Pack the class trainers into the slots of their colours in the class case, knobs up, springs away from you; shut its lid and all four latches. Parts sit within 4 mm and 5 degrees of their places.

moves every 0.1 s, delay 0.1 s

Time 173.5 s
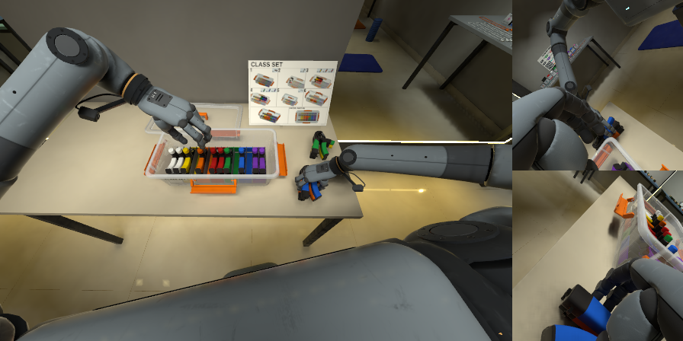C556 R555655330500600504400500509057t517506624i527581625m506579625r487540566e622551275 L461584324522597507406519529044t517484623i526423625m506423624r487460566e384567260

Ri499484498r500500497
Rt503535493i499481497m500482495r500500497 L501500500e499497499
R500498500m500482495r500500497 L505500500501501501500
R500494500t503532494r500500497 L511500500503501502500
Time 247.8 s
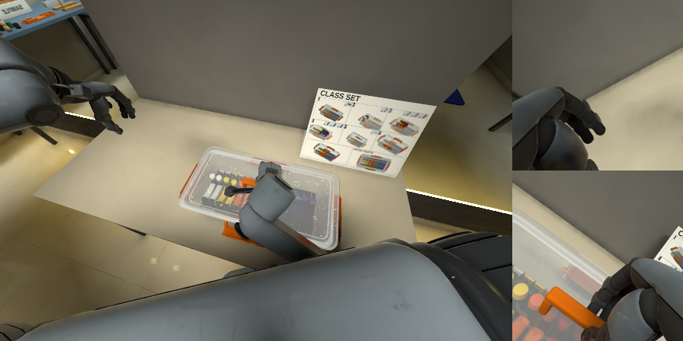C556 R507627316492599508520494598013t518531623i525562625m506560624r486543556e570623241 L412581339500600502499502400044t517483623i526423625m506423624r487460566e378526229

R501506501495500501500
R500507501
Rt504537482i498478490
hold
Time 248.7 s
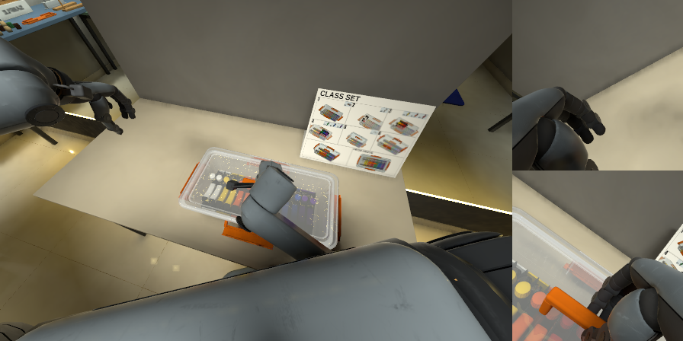C556 R507627316490599504520498598013t517531623i525561624m506560624r486543556e572623246 L412581340500600503499503400044t517483623i526423625m506423624r487460566e378526230

R500504499e504499503
R500501499e496501496
R500497498e492502494
R500493498e492501495
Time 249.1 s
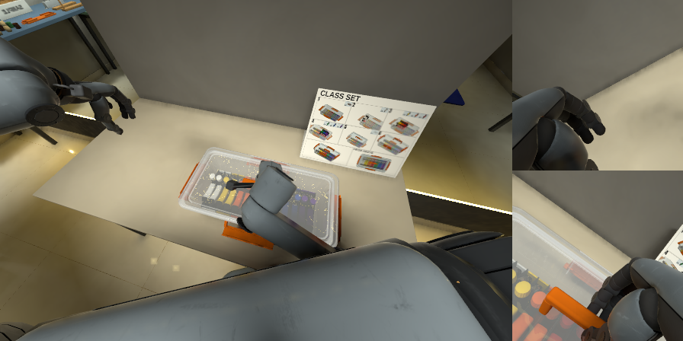C556 R507627315491600503520499598013t517531623i525561625m506560624r486543556e571623246 L412581339500600502499502400044t517483623i526423625m506423624r487460566e378526229

R500488498502500500500e495500500
R500486496504500499500
R499485494507500498500
R498485493508500498500
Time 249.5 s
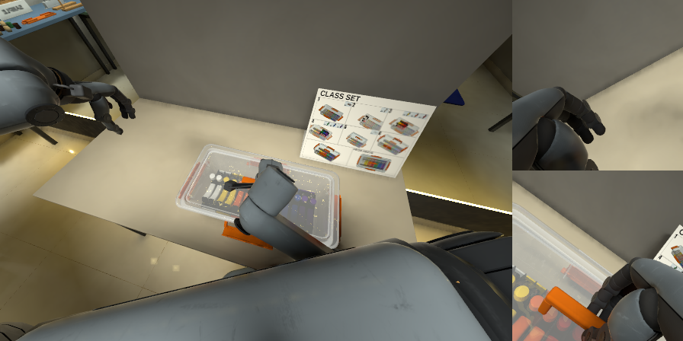C556 R507621314492599509520492598013t517531623i525561624m506560624r486543556e571623246 L412581339500600502499502400044t517483623i526423625m506423624r487460566e378526229

R499488493506500498500
R499492495504500499500
hold
R500498500501500500500
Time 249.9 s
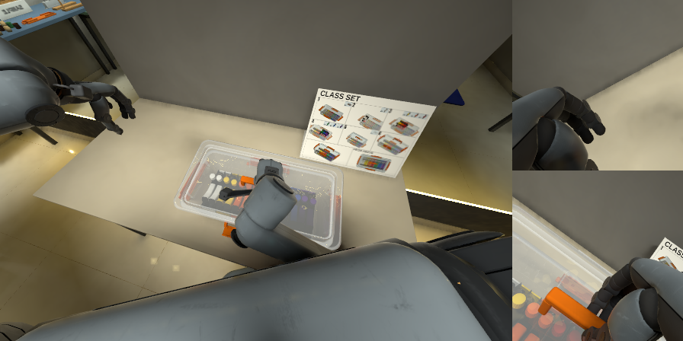C556 R506618312494599516520485597013t517531623i525561625m506560624r486543556e571623247 L412581339500600502499502400044t517483623i526423625m506423624r487460566e378526229

hold
hold
R500503499
R500506499e499501489
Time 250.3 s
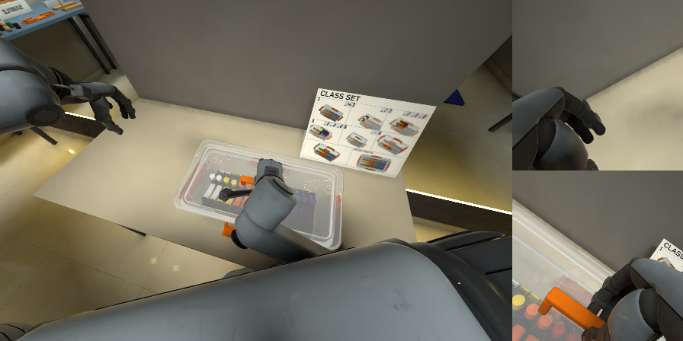C556 R506618312494598517520485597013t517531623i525561624m506560624r486543556e572623246 L412581339500600502499502400044t517483623i526423625m506423624r487460566e378526229

R501509499e498501484
R501510500e500500485
R500509500
R500508501
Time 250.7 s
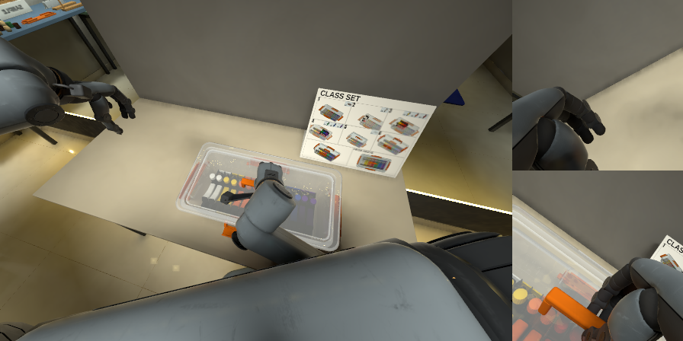C556 R507622312494598516520485597013t517531623i525561625m506560624r486543556e572623241 L412581339500600502499502400044t517483623i526423625m506423624r487460566e378526229

R500506503499500500500
R499503505
R499502506498500501500
R500503506497500501500
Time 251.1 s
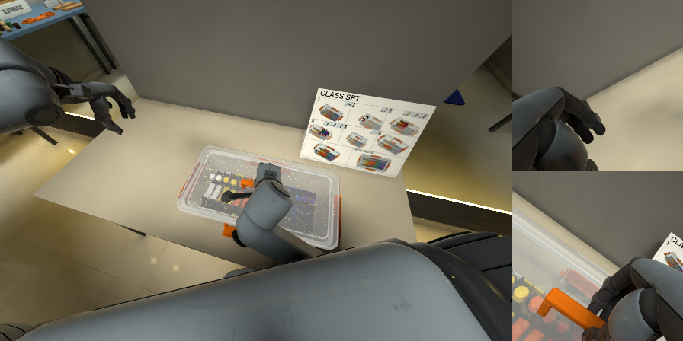C556 R506625314494599514520488597013t517531623i525561625m506560624r486543556e571623241 L412581339500600502499502400044t517483623i526423625m506423624r487460566e378526229

R501506505495500501500
R502508503494500502500
R502507502494500502500
R501506501496500501500
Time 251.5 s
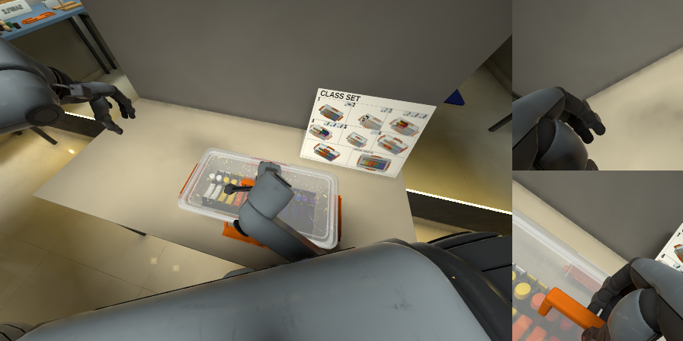C556 R507627316491599505520497598013t517531623i525561625m506560624r486543556e569624241 L412581339500600502499502400044t517483623i526423625m506423624r487460566e378526230

R501506501498500500500
hold
R501506501499500500500
hold
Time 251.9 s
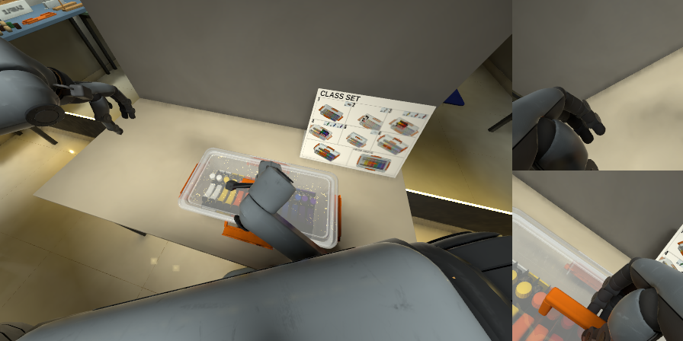C556 R507627316490599504520498598013t517531623i525561624m506560624r486543556e568624242 L412581340500600503499503400044t517483623i526423625m506423624r487460566e378526230

hold
R500504500
R499503499
hold
R498504498500501500500
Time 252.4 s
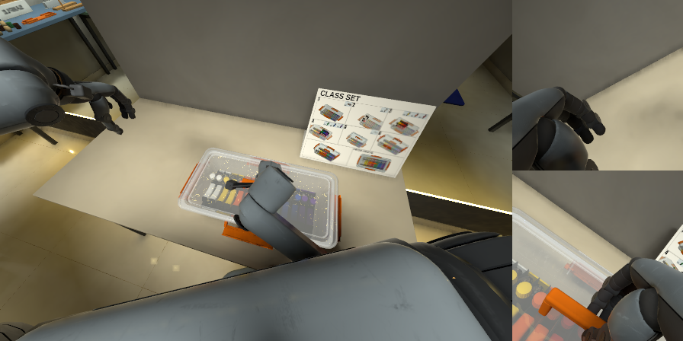C556 R507627316490599503520499598013t517531623i525561624m506560624r486543556e567624241 L412581339500600502499502400044t517483623i526423625m506423624r487460566e378526230

R498504497
R498505497
R498506498
R499507499
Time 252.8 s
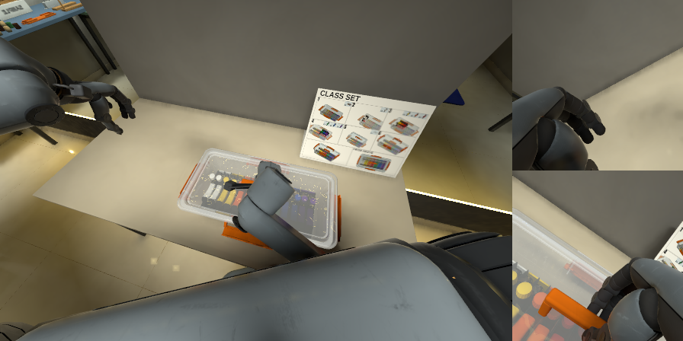C556 R506627315490599504521498598013t517531623i525561624m506560624r486543556e567624241 L412581339500600502499502400044t517483623i526423625m506423624r487460566e378526230

R499508499
R499509499
hold
Rt505538481i498480491
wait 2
R499505500
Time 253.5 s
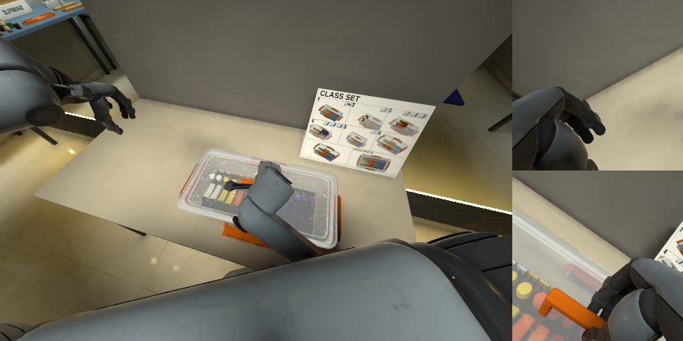C556 R506627316490599504521498598013t516531623i525561624m506560624r486543556e567624241 L412581340500600503499503400044t517483623i526423625m506423624r487460566e378526230

R499502500
R499499500
R499497499
R499495499
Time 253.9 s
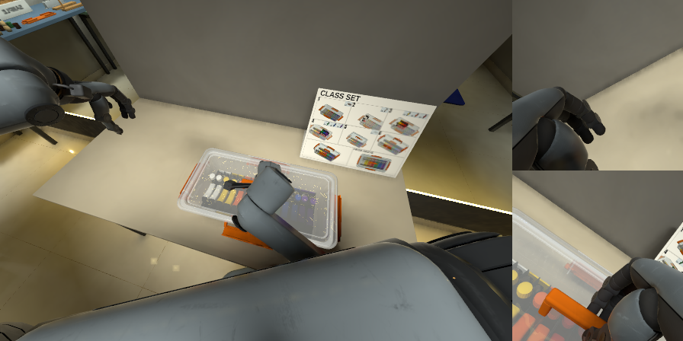C556 R506627315491600503521499598013t516531623i525561624m506560624r486543556e567624241 L412581339500600502499502400044t517483623i526423625m506423624r487460566e378526229

R499495500500500500500
hold
hold
R500499500
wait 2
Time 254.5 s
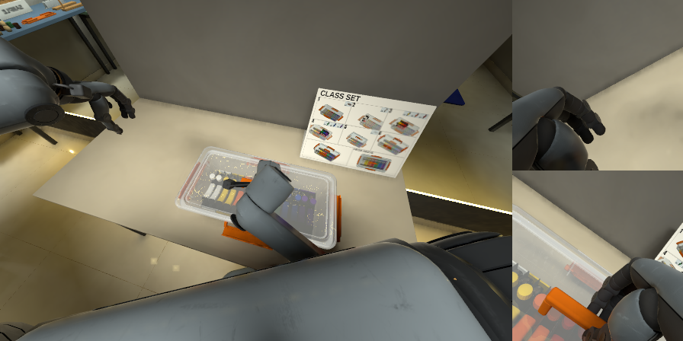C556 R506626315491600503521499598013t516531623i525561624m506561624r486543556e566624242 L412581339500600502499502400044t517483623i526423625m506423624r487460566e378526229

hold
R500500500500501499500
R500502500
R499503500499500499500
R500503500
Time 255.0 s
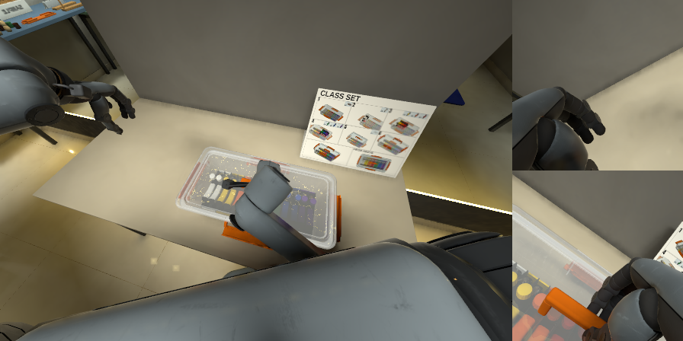C556 R506627315492600503522499598013t516531623i525561624m506561625r486543556e565624242 L412581339500600502499502400044t517483623i526423625m506423624r487460566e378526229

R500503500500500499500
R500504499
R500505499
R500505499
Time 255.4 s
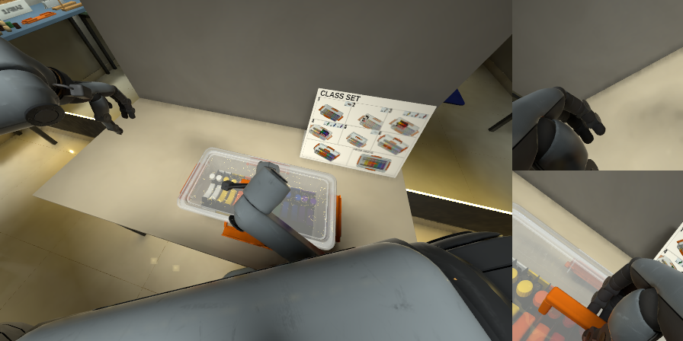C556 R506628315493600503522499597013t516531623i525561624m506561624r486543556e566624242 L412581339500600502499502400044t517483623i526423625m506423624r487460566e378526229

R500504500
hold
hold
hold
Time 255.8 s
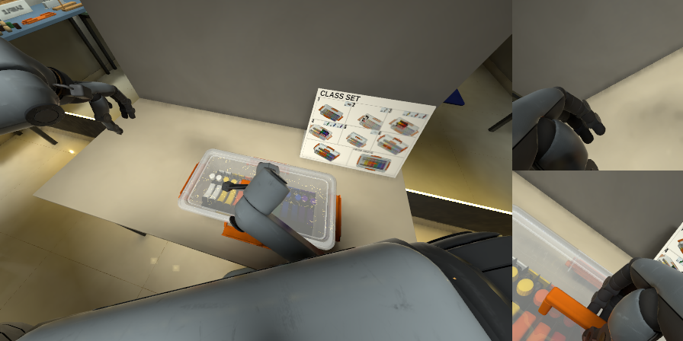C556 R506629316493600503522499597013t517531623i525561624m506561624r486543556e566624242 L412581339500600502499502400044t517483623i526423625m506423624r487460566e378526229

Rt504529488i499484494m500485492
R500502499t501511497i500495498m500495498
R500501499t500499500i500501500m500501500
Rt500499500i500501500m500501500
R500500500t500498500i500501500m500501500
R500498500t500498500i500502500m500502500
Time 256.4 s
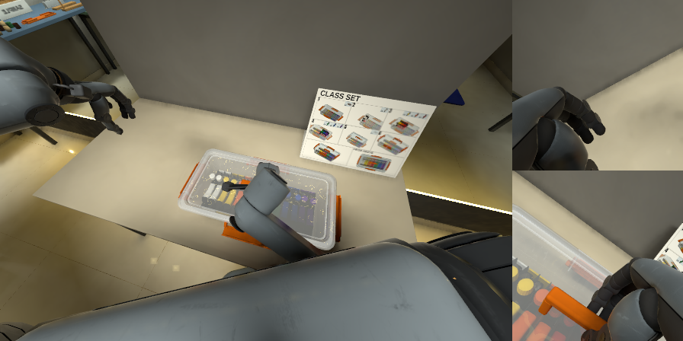C556 R506629315493600503522499598018t517529623i525564625m506563625r486543556e566624242 L412581339500600502499502400044t517483623i526423625m506423624r487460566e378526229

R500490499t500495500i500505500m500506500r500499502e498500507
R500482499t500491500i501510500m500511500r500499505
R500479500t500493500i501507500m500508500r500499505
R500480500r500499505
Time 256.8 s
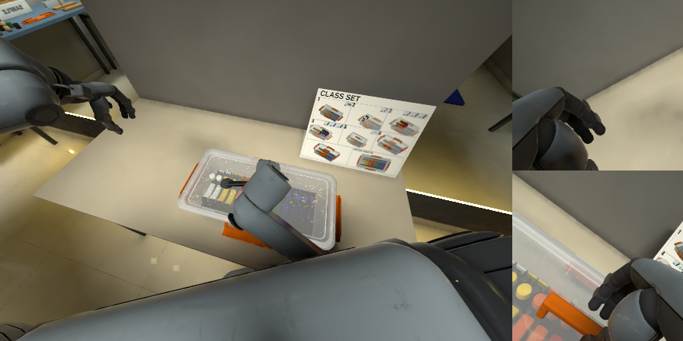C556 R506622315493600503522499598035t517521623i526572625m506573625r487542560e563624245 L412581339500600502499502400044t517483623i526423625m506423624r487460566e378526229

R500488500r500499505
Rr500499504
Rr500499503
hold
B499500500
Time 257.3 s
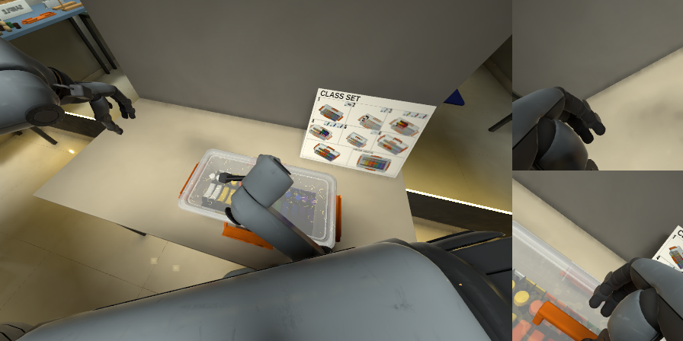C556 R506619315493600503522499598036t517520623i526573625m506573625r487540566e562624247 L412581339500600502499502400044t517483623i526423625m506423624r487460566e378526229

B491500505
B477500514
B462499527
L500495492 B452498540
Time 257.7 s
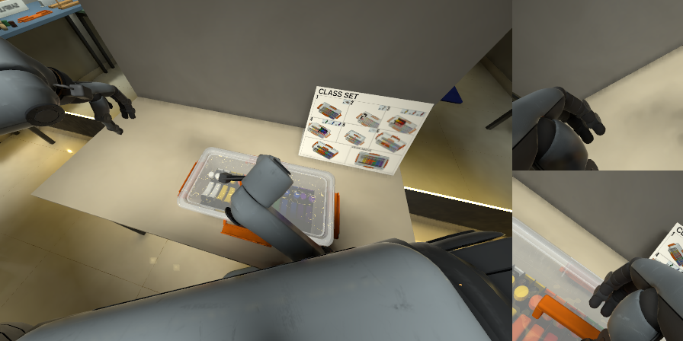C556 R506620315493600502522500598036t517520623i526573625m506573625r487540566e562624242 L412582339500600501499501400044t517483623i526423625m506423624r487460566e378525223

B448497542
B451497538
B461497530
B476497520
